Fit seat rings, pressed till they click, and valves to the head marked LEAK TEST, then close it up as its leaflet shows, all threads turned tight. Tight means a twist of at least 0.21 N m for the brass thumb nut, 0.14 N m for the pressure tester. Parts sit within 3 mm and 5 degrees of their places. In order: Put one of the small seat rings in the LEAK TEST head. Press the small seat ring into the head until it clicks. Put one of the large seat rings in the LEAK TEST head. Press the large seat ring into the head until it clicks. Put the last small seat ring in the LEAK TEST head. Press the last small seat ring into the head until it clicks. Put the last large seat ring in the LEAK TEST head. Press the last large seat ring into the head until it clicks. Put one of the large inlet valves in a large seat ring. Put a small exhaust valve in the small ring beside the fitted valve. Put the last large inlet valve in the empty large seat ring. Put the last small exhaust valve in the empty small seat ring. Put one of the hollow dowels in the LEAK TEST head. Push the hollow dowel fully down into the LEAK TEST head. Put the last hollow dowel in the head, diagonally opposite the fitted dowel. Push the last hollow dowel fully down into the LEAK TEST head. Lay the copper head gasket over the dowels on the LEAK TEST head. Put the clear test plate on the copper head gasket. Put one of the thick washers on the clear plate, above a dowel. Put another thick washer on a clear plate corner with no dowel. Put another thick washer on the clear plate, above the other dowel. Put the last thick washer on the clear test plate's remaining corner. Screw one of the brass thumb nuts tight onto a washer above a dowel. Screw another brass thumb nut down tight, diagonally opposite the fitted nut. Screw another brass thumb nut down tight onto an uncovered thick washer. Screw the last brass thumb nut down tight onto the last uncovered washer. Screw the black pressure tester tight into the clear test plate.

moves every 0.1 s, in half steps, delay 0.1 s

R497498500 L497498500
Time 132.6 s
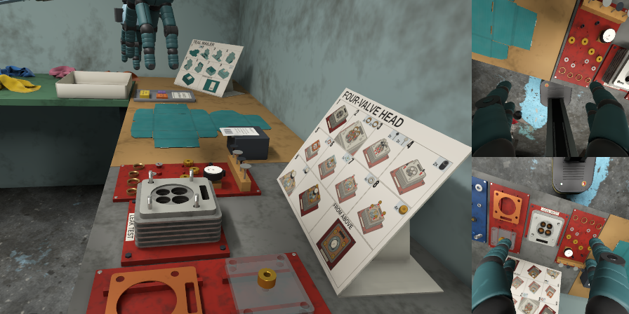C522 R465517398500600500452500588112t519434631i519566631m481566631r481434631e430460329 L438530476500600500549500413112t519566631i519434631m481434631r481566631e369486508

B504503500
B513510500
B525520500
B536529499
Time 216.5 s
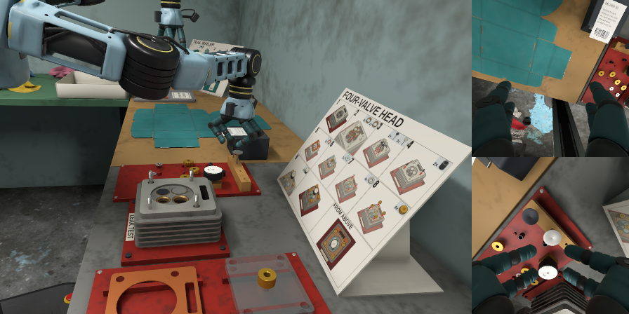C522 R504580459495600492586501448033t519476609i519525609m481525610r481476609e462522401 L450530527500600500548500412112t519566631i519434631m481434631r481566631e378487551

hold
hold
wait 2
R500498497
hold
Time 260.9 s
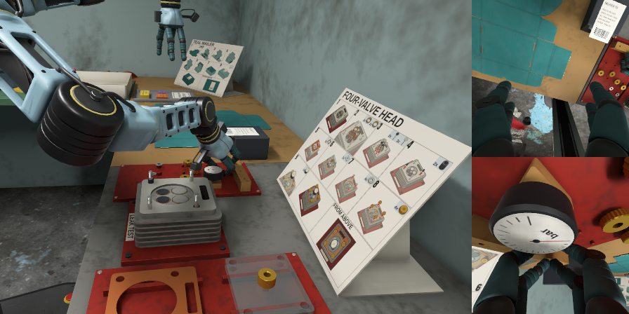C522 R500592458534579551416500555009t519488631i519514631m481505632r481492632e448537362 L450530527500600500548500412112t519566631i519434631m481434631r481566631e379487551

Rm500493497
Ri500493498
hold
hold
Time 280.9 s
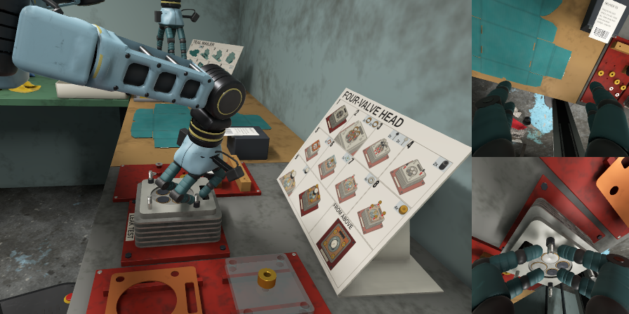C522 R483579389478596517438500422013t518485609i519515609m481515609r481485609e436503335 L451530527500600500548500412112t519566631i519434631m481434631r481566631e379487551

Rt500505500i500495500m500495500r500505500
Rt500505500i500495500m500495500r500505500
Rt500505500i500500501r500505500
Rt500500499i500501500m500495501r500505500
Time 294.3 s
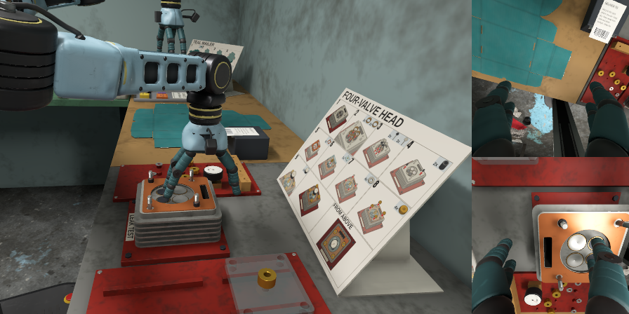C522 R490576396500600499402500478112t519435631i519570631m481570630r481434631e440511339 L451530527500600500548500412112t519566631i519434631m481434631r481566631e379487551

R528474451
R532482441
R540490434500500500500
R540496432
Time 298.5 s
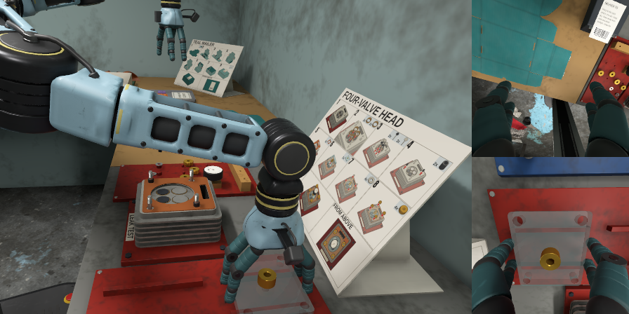C522 R518593351500600500402500479105t519440630i519561631m481561631r481438631e443520344 L451530527500600500548500412112t519566631i519434631m481434631r481566631e378487551

Rt500506502i500493502m500492502r500507502
Rt500517503i500479504m500477504r500521504
Rt500527502i500463503m500462502r500536503
Rt500527502i500460502m500460501r500539502
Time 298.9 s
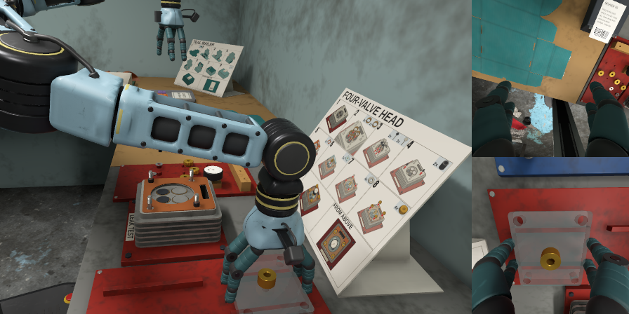C522 R518593351500600500402500479102t519442631i519560631m481560631r481441632e443519344 L451530527500600500548500412112t519566631i519434631m481434631r481566631e378487551

Rt500525502m500459501
Rr500537502
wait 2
R497476503
R494454506
R483420517
R467398532500500500500
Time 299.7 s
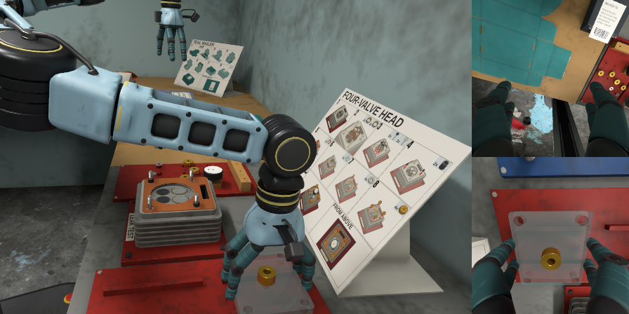C522 R518589351500600500402500479102t519442631i519560631m481560631r481442632e442516342 L451530527500600500548500412112t519566631i519434631m481434631r481566631e378487551

R439392558
R418400582
R397422601
R387440611
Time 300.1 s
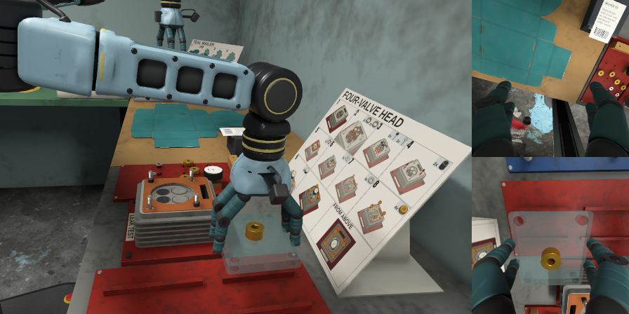C522 R508572361501600499402501479102t519442631i519560631m481560631r481442632e436501335 L451530527500600500548500412112t519566631i519434631m481434631r481566631e378487551

R381460616
R380474618
R383488615
R390500608
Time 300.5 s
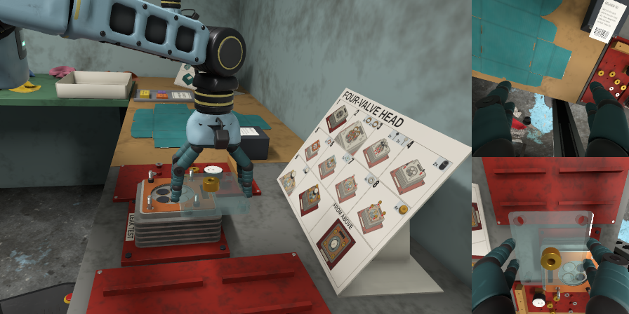C522 R489566381501600499402501479102t519442631i519560631m481560631r481442632e431492333 L451530527499600500548500412112t519566631i519434631m481434631r481566631e379487551

R412514587
R436522564
R464518537
Rt500525502r500536502
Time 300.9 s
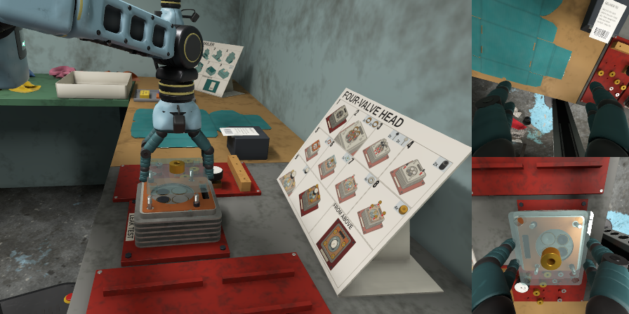C522 R475568395501600499402501479102t519442631i519560631m481560631r481442632e433495334 L451530527500600500548500412112t519566631i519434631m481434631r481566631e379487551

hold
hold
hold
R497500500
R497504500
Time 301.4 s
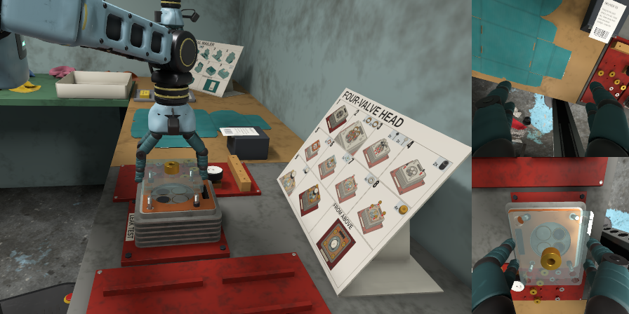C522 R474569396500600500402500479102t519442631i519560631m481560631r481442632e433495334 L451530527500600500548500412112t519566631i519434631m481434631r481566631e379487551

R497510500
R497514500500498500500
R497518500
R496518501
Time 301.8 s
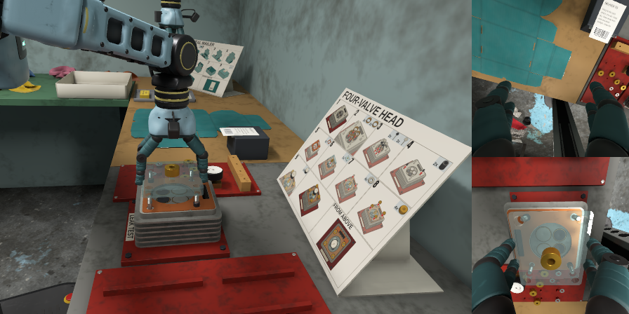C522 R474571396500600500402500479102t519442631i519560631m481560631r481442632e434496334 L451530527500600500548500412112t519566631i519434631m481434631r481566631e379487551

R496514501
R496508501
R497504500
hold
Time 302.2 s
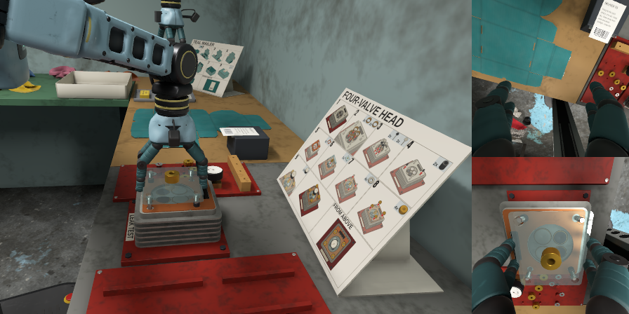C522 R474574396500600500402500478102t519442631i519560631m481560631r481442632e434498334 L451530527500600500548500412112t519566631i519434631m481434631r481566631e379487551

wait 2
Rm500458501r500535502
R499498501
R499502501
R499504501
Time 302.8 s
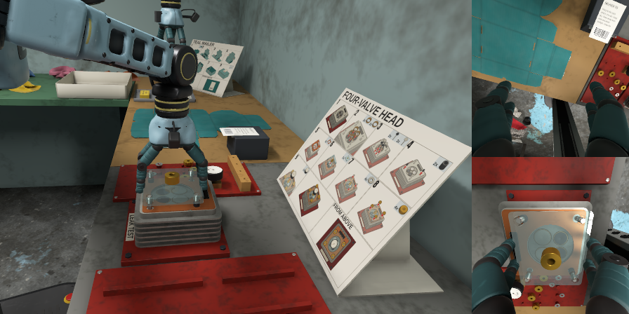C522 R474575396500600500402500478102t519442631i519560631m481560631r481442632e434498334 L451530527500600500548500412112t519566631i519434631m481434631r481566631e379487551

R497506500
R497508500
R497508500
R497508500
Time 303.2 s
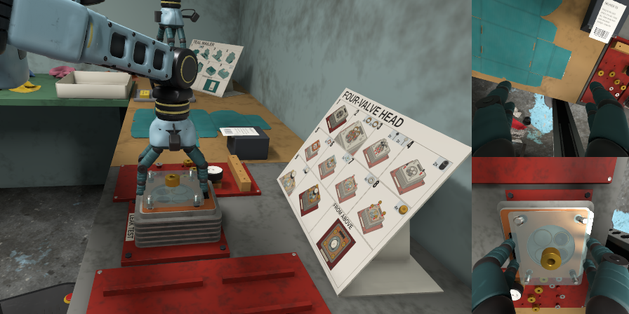C522 R474576396500600500402500478102t519442631i519560631m481560631r481442632e434499334 L451530527500600500548500412112t519566631i519434631m481434631r481566631e379487551

hold
hold
hold
R497500500t500513502i500480503m500479503r500517503
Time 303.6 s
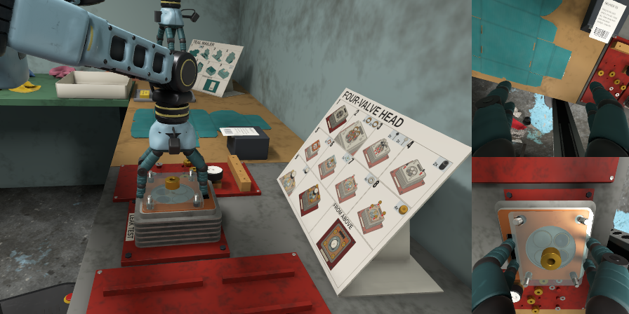C522 R474577396500600500402500478105t519440631i519561631m481561631r481440632e434499334 L451530527500600500548500412112t519566631i519434631m481434631r481566631e379487551

Rt500499500i500499500m500499500r500499500
Rt500498500i500502500m500502500r500498500
Rt500496500i500504500m500504500r500496500
Rt500494500i500504500m500505500r500497500
Rt500494500i500504500r500496500
Rt500497500i500502500
hold
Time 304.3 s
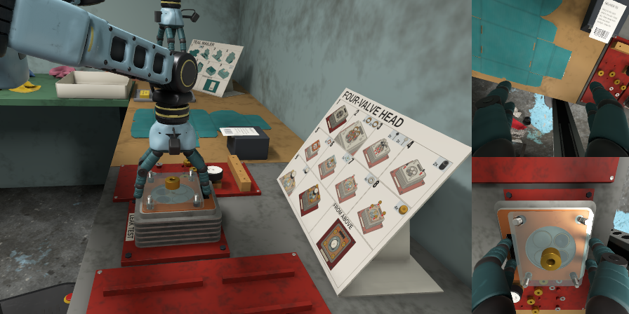C522 R474577396500600500402500478112t519433631i519566631m481566631r481435632e435499334 L451530527500600500548500412112t519566631i519434631m481434631r481566631e379487551

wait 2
R499494501
R499488501
R497480503
R496476501
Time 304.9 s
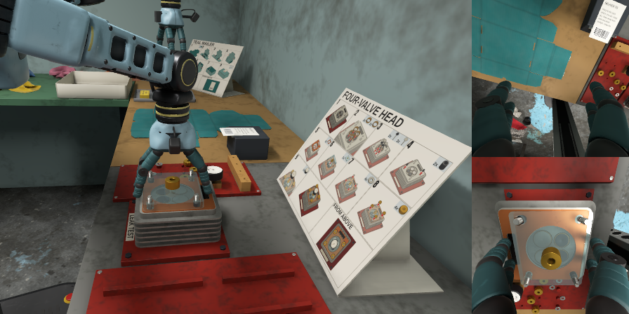C522 R474576396500600500402500478112t519434631i519566631m481567631r481434632e434499334 L451530527500600500548500412112t519566631i519434631m481434631r481566631e379487551

R497478500
R497484500
R497490500
hold
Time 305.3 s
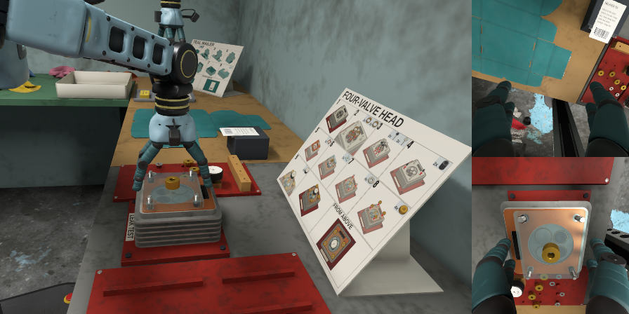C522 R474573396500600500402500478112t519434631i519566631m481567631r481434632e434497334 L451530527500600500548500412112t519566631i519434631m481434631r481566631e379487551

hold
hold
R496494504t500506500i500494500m500493500r500506499
R494490508501498499500t500512500i500488500m500487500r500512499
R491486511501496499500t500512500i500488500m500487500
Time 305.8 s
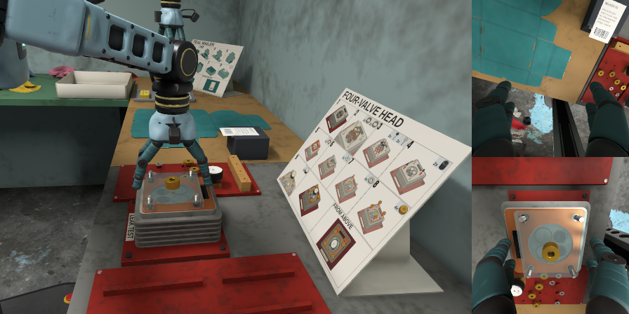C522 R474573396500600500402500478110t519437631i519564631m481564631r481437632e434497334 L451530527500600500548500412112t519566631i519434631m481434631r481566631e379487551

R491484511501494501500t500512500i500489500m500488500r500511500
R491484514501492501500t500512500i500489500m500488500r500512500
R491486517501490501500t500512495i500489497m500488495r500512496
R487488524503488500500t500512489i500489493m500488490r500511492
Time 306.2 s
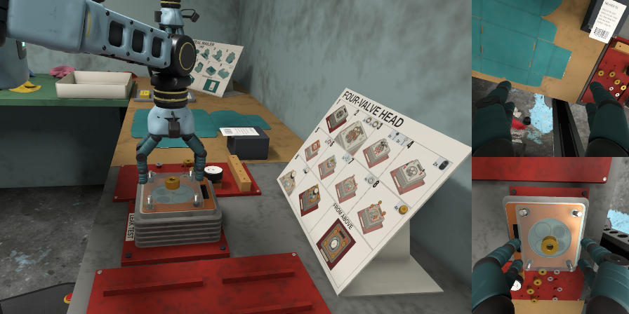C522 R473570398500600501403500475081t519453631i519550631m481549631r481451631e434498334 L451530527500600500548500412112t519566631i519434631m481434631r481566631e379487551

R482490531503484500500t500517482i500487486m500484484r500514485
R479490536504480502500t500514484i500484483m500485484r500516483
R478490541504480502500t500511488i500486485m500488487r500513486
R478492541504480502500t500508493i500489489m500491491r500510490
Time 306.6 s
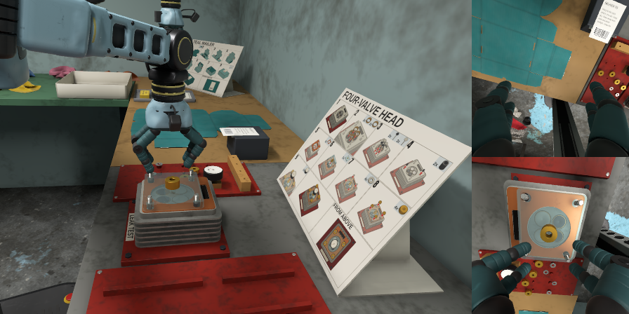C522 R471568404499600503406500465046t519471614i519533618m481531616r481468617e436502335 L451530527500600500548500412112t519566631i519434631m481434631r481566631e379487551

R478496541504478502500t500509497i500491493m500492495r500509494
R476500542504476502500t500509499i500491497m500491498r500509497
R476504545504476502500t500505500i500491499m500492499r500509499
R475506546504476502500t500503500i500494499r500506499
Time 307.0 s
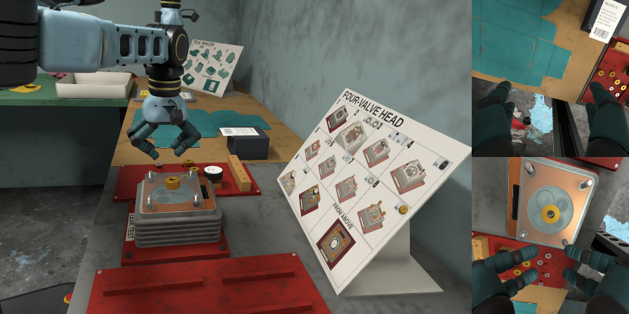C522 R467568411498600505412500453025t519481609i519522610m481521610r481478610e439510338 L451530527500600500548500412112t519566631i519434631m481434631r481566631e379487551

R475508546506476503500t500502499i500498498m500497498r500502498e521550530
R476512545506476503500t500505497i500494496m500494496r500506496e519544529
R478516543504478504500t500501500i500499500m500499500r500501500e519540529
R479522539503478503500t500499501e518542533
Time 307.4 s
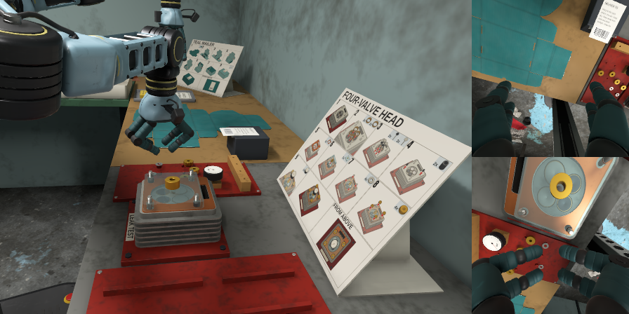C522 R463570419495600507419500441015t519485608i519516607m481516607r481484607e442518343 L451530527500600500548500412112t519566631i519434631m481434631r481566631e379487551

R479526539503480503500
R479528536504480502500
R479528536504480502500
R482530531504482502500
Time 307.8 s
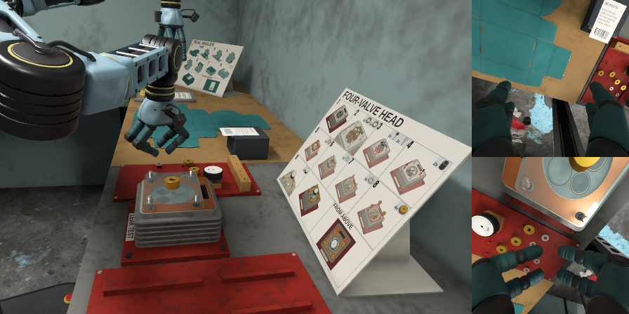C522 R460574425492599508427500432017t519483609i519517609m481517609r481484609e444525348 L451530527500600500548500412112t519566631i519434631m481434631r481566631e379487551

R484534527501484501500
R487536521501488501500
R490538518501490501500
R491538517501492501500
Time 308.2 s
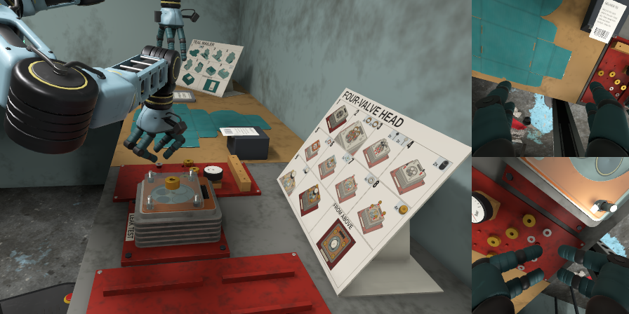C522 R458580430490599508434500425017t519483609i519517609m481517609r481484609e445529351 L451530527500600500548500412112t519566631i519434631m481434631r481566631e379487551

R491540514503492500500
R491534511
R493530507501496499500
R496524504
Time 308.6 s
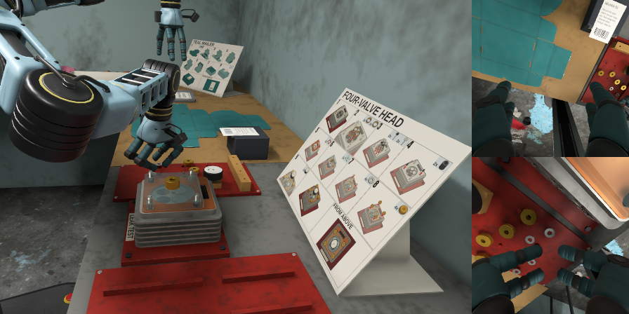C522 R457587432489599509437500422017t519483609i519517609m481517609r481484609e444533353 L451530527500600500548500412112t519566631i519434631m481434631r481566631e379487551

R497522503
R499520501
R499518501500500500500
R497512500
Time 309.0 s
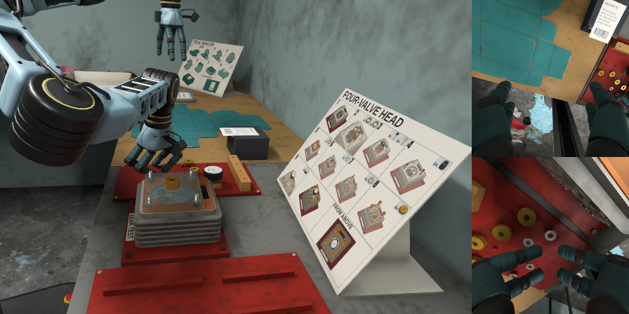C522 R457591433489599509437500422017t519483609i519517609m481517609r481484609e444534354 L451530527500600500548500412112t519566631i519434631m481434631r481566631e379487551

hold
hold
hold
R497512500
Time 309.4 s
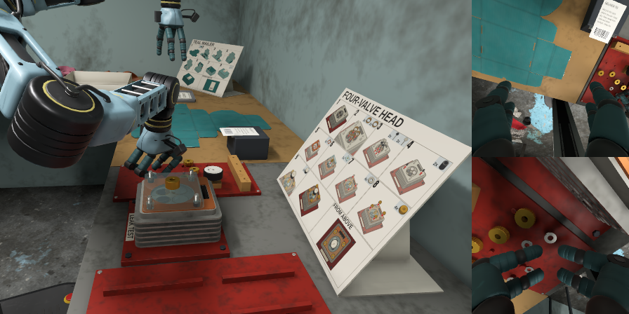C522 R456592433489599509437500422017t519483609i519517609m481517609r481484609e444534354 L451530527500600500548500412112t519566631i519434631m481434631r481566631e379487551

R497524500
R497530500
R499528499
R499520499
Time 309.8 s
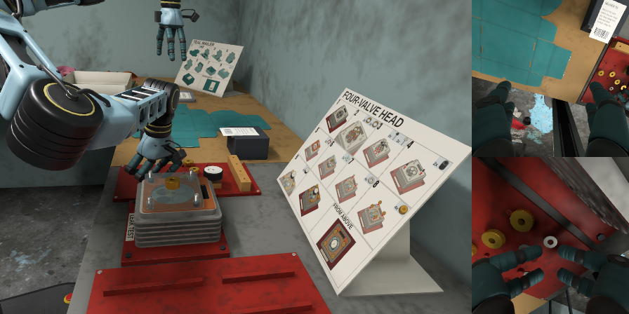C522 R456597433489599509437500422017t519483609i519517609m481517609r481484609e443536354 L451530527500600500548500412112t519566631i519434631m481434631r481566631e379487551

R499514499
hold
hold
hold
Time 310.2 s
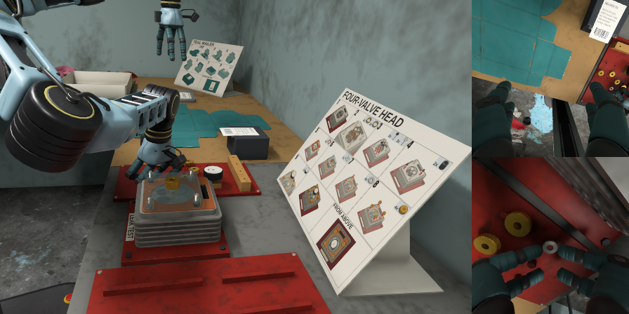C522 R456599433489599509437500422017t519483609i519517609m481517609r481484609e443536354 L451530527500600500548500412112t519566631i519434631m481434631r481566631e379487551

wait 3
R499500499
hold
hold
Rt500505500i500495500m500495500r500505500
hold
Rt500505500m500495500
Rt500503500m500495500r500505500
Rt500499500i500501500m500495500r500505500
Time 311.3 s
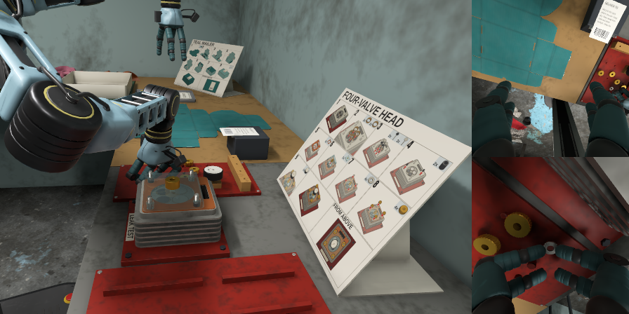C522 R457599432489599509437500422009t519488609i519513609m481512609r481488609e443536354 L450530527500600500548500412112t519566631i519434631m481434631r481566631e379487551

Rm500495500
Rm500495500r500505500
Rt500501500i500499500m500499500r500501500
Rt500503498i500497498m500498498r500502498
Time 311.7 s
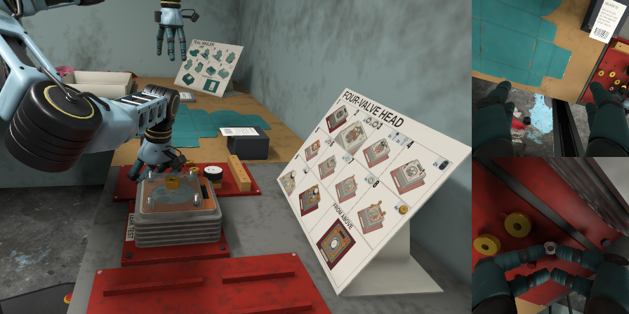C522 R457599432489599509437500422011t519487609i519514609m481507609r481493609e443536354 L451530527500600500548500412112t519566631i519434631m481434631r481566631e379487551

Rt500504498i500495498m500497497r500503497
hold
hold
R500484500
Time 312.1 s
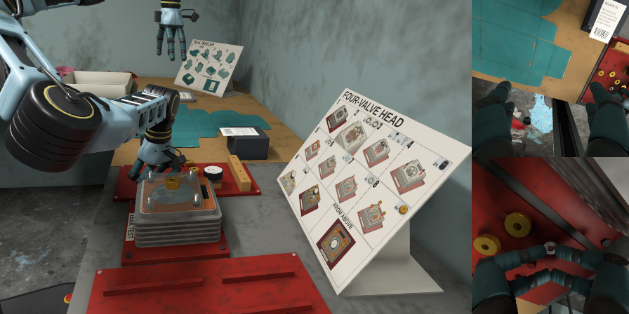C522 R457599432489599509437500422009t519488609i519513609m481506608r481493608e443536354 L450530527500600500548500412112t519566631i519434631m481434631r481566631e379487551

R499464499
R499434487
R498414469
R498400443
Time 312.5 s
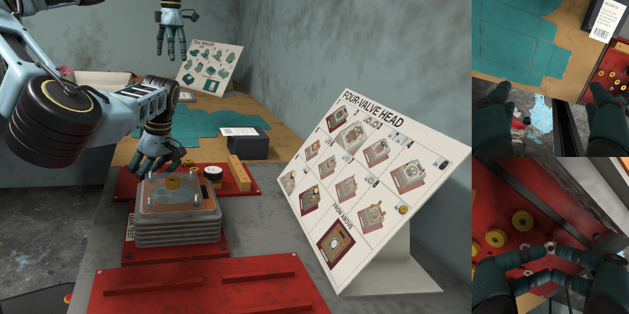C522 R457590431490599509437501422009t519488609i519513609m481506608r481493608e444532351 L451530527500600500548500412112t519566631i519434631m481434631r481566631e379487551

R499400421
R499412409
R501432408
R500464425
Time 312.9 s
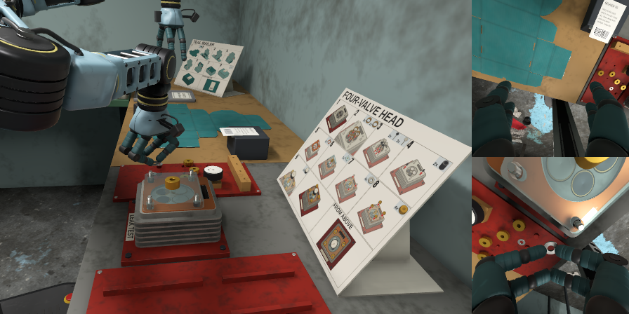C522 R457575417490599509437501422009t519488609i519513609m481506608r481493608e439513339 L451530527500600500548500412112t519566631i519434631m481434631r481566631e379487551

R500492445
R498504469
hold
hold
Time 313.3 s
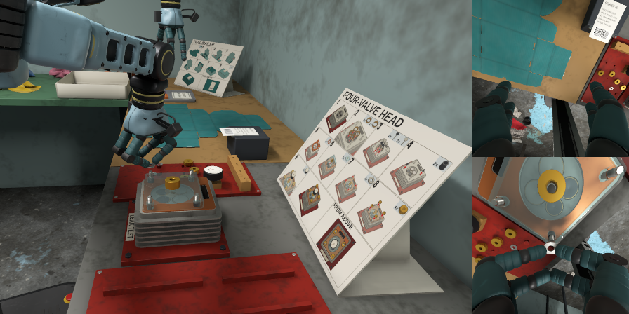C522 R457574410489599509437500422009t519488609i519513609m481506608r481493608e436502335 L451530527500600500548500412112t519566631i519434631m481434631r481566631e379487551

R499500499
Rt500502499i500495496
hold
R497506500
R499512501
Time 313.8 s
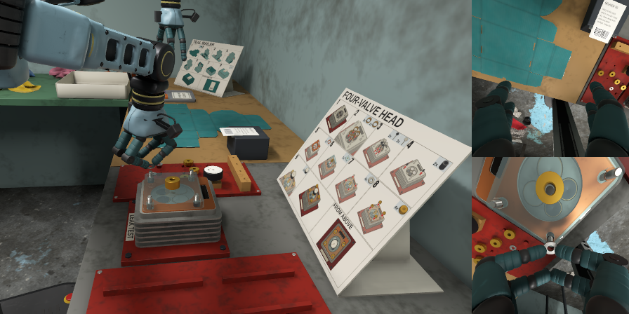C522 R457574409489599509437500422009t519488609i519513609m481506608r481493608e436502335 L451530527500600500548500412112t519566631i519434631m481434631r481566631e379487551

R499516501
R499518501
R497518500
R497516500
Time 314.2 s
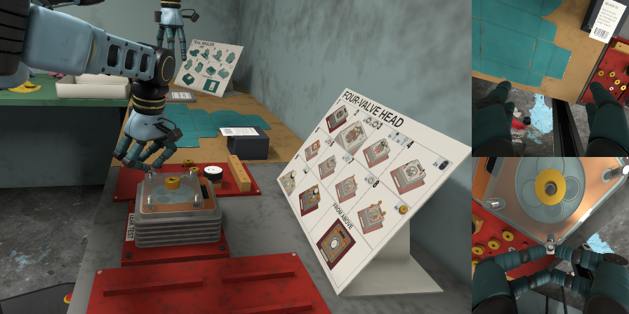C522 R458577410489599509437500422009t519488609i519513608m481506608r481493608e436504335 L451530527500600500548500412112t519566631i519434631m481434631r481566631e379487551

R497512500500498500500
R497508500i500497499m500498499r500502499
Rm500499500r500501500
hold
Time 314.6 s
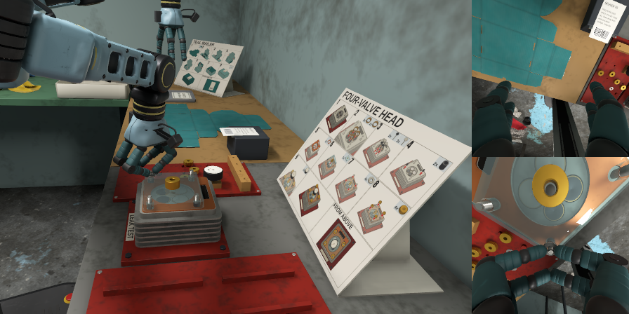C522 R457579409489599509438500422008t519488609i519512608m481506608r481493608e436505336 L451530527500600500548500412112t519566631i519434631m481434631r481566631e379487551

Rt500501500i500497499m500499499
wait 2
Ri500499499m500499500r500501500
Rt500500499i500500499m500500501r500499500
Rt500498500i500503500m500502500r500498500
Rt500495500i500505500m500504500r500495500
Rt500494501i500506501m500510500r500491500
